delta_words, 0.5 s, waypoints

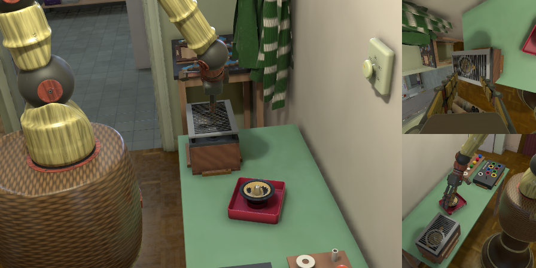R -17 669 1371, -5 77 64, 5 64 -76, 60. Base. Camera 956, -4 50 86, 100 7 0

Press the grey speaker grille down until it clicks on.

done
